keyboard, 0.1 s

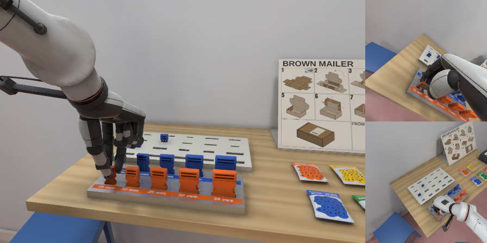R -162 259 503, 1 100 4, 18 -5 98, 4, tips 21 53 176, 34 78 178, 9 78 178, -14 61 80, -32 60 72. Base. Camera 318, 0 30 96, 100 1 0

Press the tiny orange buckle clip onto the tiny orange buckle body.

> d1 f1 w1 x4
